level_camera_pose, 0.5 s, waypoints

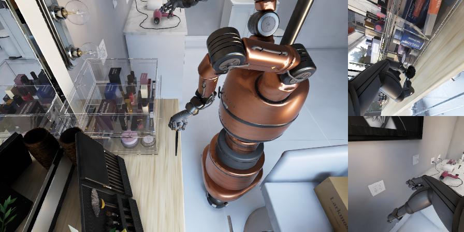R -46 427 1149, -72 62 -33, -44 -4 90, 81, tips 13 -10 103, 18 89 104, 3 90 105, -11 90 102. L 15 725 572, -10 93 -35, 96 19 22, 1, tips 13 -27 90, 19 -44 92, 5 -38 53, -9 -36 47. Camera 779, 0 74 68, 100 -1 0
R488607537428562467456496590081t500500500i500500500m500500500r500500500 L504681393490593465596519522001t500500500i500500500m500500500r500500500

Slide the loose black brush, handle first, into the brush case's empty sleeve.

L506668380480595477581529550000t503493497i498507495r500500501
